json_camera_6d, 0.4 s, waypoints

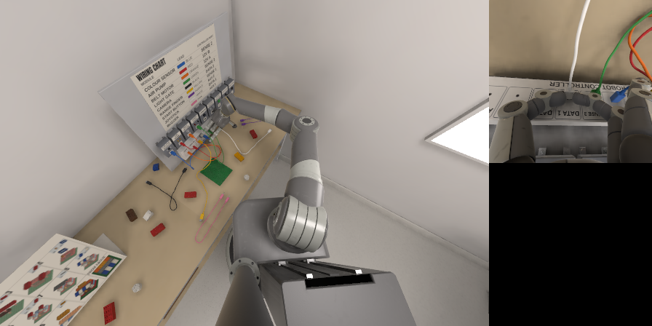R -189 -241 1082, -43 23 87, -49 76 -44, 9, tips 0 -19 158, 30 113 166, 0 13 160, -30 126 155. Base. Head -4 62. Camera 924, 0 -47 -88
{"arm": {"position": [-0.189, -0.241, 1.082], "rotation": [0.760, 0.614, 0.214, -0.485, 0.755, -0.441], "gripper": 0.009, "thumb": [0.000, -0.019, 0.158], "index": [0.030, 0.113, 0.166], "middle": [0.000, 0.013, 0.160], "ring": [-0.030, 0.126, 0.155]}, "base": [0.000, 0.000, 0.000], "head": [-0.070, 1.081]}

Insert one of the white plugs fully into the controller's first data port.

{"arm": {"position": [-0.191, -0.242, 1.083], "rotation": [0.744, 0.637, 0.203, -0.500, 0.732, -0.464], "gripper": 0.000, "thumb": [0.000, -0.010, 0.153], "index": [0.030, 0.117, 0.164], "middle": [0.000, 0.000, 0.153], "ring": [-0.030, 0.125, 0.156]}, "base": [0.000, 0.000, 0.000], "head": [-0.068, 1.081]}
